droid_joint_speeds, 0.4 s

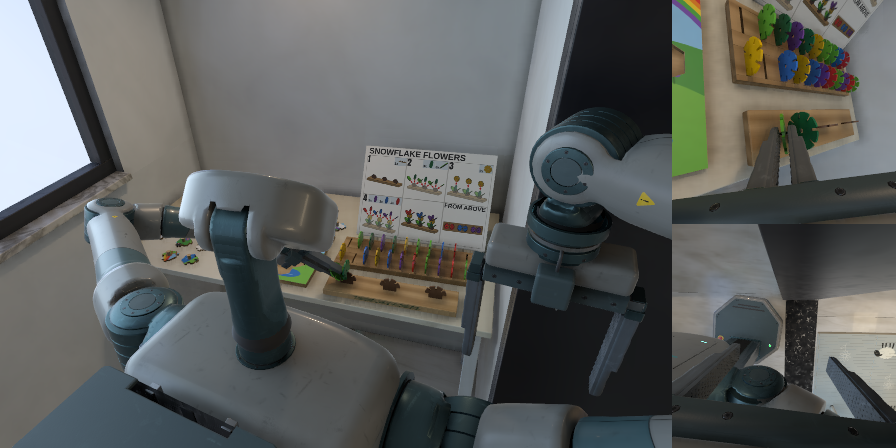R joints 6 123 58 139 -21 96 -110, 185 -276 421, 0 0 -100, 0 -100 0, 128. L joints 87 63 -106 111 -90 26 61, 636 227 66, 43 -61 -67, 11 -70 71, 12. Torso joints 608. Base. Camera -216 -247 845, 74 40 -54, 44 -89 -5

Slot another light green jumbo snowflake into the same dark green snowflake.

[0.00, 0.00, 0.00, 0.00, 0.00, 0.00, 0.00, 0.00, 0.08, 0.15, 0.10, 0.00, 0.33, 0.17, -0.31, 0.90, 0.000, 0.000, 0.000, 0.000]
